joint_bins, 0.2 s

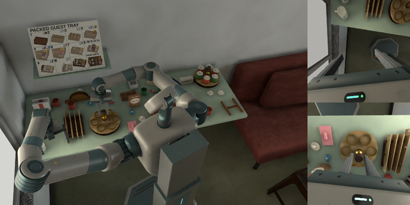R joints 88 0 -89 87 -92 91 112, 553 129 131, 0 0 -100, 43 90 0, 42. L joints 19 122 -15 128 118 -77 26, 345 495 290, 0 0 -100, 0 -100 0, 128. Torso joints 662. Base. Camera -576 509 1558, 54 -38 -75, -54 -84 4

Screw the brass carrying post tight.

129 128 127 129 128 127 43 84 128 128 128 128 128 128 128 255 128 128 128 128
